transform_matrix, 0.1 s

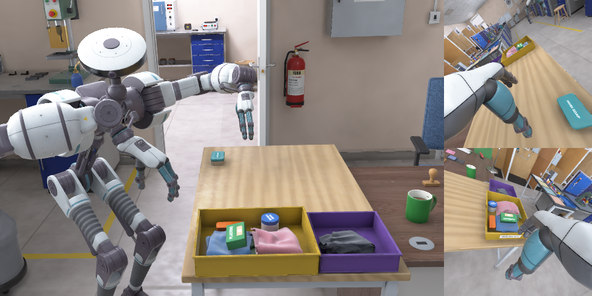R 616 -206 183, -2 10 -99, 99 16 0, 100, tips 21 -2 153, 30 118 155, 6 119 155. L 453 416 145, 10 -8 -99, -72 69 -13, 119, tips 21 12 152, 30 -128 154, 6 -129 155. Base. Camera 1523 -931 757, -62 69 -37, 75 66 -3
right matrix: -0.156 0.988 -0.015 0.616 0.982 0.157 0.103 -0.206 0.104 0.001 -0.995 0.183; gripper: 0.100; thumb: 0.021 -0.002 0.153; index: 0.030 0.118 0.155; middle: 0.006 0.119 0.155
left matrix: -0.691 -0.716 0.102 0.453 -0.723 0.686 -0.082 0.416 -0.012 -0.131 -0.991 0.145; gripper: 0.119; thumb: 0.021 0.012 0.152; index: 0.030 -0.128 0.154; middle: 0.006 -0.129 0.155
base: 0.000 0.000 0.000

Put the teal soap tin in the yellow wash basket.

right matrix: -0.156 0.988 -0.013 0.616 0.982 0.157 0.102 -0.206 0.103 0.003 -0.995 0.185; gripper: 0.101; thumb: 0.021 -0.003 0.153
left matrix: -0.739 -0.667 0.089 0.426 -0.673 0.735 -0.085 0.441 -0.008 -0.123 -0.992 0.138; thumb: 0.021 0.012 0.153
